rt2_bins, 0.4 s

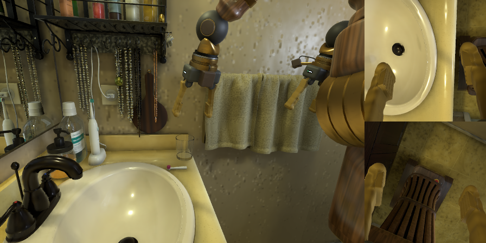R 388 47 271, 21 17 -96, 18 -97 -14, 91. L 356 403 262, 21 13 -97, 21 -98 -8, 82. Camera -147 499 377, 95 -13 -27, -12 -99 3

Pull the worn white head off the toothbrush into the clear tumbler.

0 144 147 103 154 87 155 39 154 180 117 146 81 161 63
